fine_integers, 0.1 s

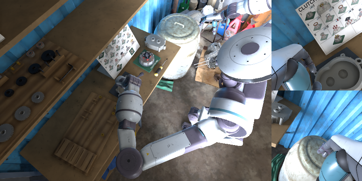R 299 -653 151, 0 0 -100, 94 -35 0, 119, tips 21 -14 152, 30 130 154, 6 130 155. L 690 135 124, -1 -2 -100, -99 14 1, 15, tips 25 -33 133, 26 -83 135, 9 -54 93. Base. Camera 324 556 1185, 23 -37 -90, -89 -44 -5
29923,-65319,15117,-25799,-17922,64,11900,2130,-1358,15191,2992,12958,15360,576,13026,15452,69034,13462,12395,20444,-23560,64,1510,2455,-3312,13331,2558,-8309,13494,889,-5416,9269,0,0,0

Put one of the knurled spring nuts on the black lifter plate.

29925,-65352,15137,-25806,-17917,91,11900,2125,-1353,15192,2996,12954,15362,572,13023,15453,69307,19287,11795,20575,-23560,41,1537,2461,-3331,13329,2528,-8310,13485,890,-5418,9281,0,-10,-1
